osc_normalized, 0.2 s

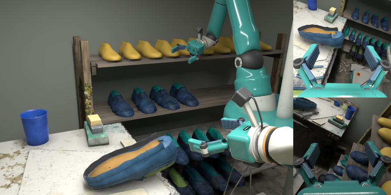R 241 -438 268, 93 25 -29, 34 -88 34, 96. L 520 158 198, 16 -95 -26, -96 -22 20, 96. Camera 851 573 453, -38 -87 -31, -92 40 0

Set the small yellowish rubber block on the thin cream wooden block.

[0.183, 0.066, -0.047, 0.045, 0.160, 0.012, -1.00, 0.002, 0.000, -0.001, 0.000, 0.000, 0.000, -1.00]
